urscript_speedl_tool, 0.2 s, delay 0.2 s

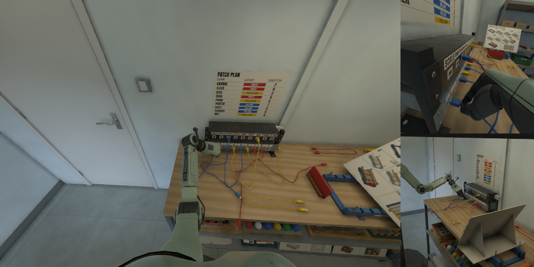R 89 712 631, 9 89 45, 99 -3 -14, 0, tips 20 45 149, 23 64 151, 8 53 86, -14 48 76. Base. Head -43 41. Camera 782, 0 66 75, 100 0 0

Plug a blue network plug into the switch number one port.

speedl(in_tool([0.032, -0.009, 0.012, 0.00, 0.00, 0.00]), a=5)
rq_move(255)
set_thumb([0.001, -0.024, 0.011])
set_index([-0.002, 0.025, 0.011])
set_middle([0.000, 0.000, 0.001])
set_ring([0.000, 0.005, -0.003])
set_base([0.000, 0.000, 0.00])
set_head([0.00, 0.00])
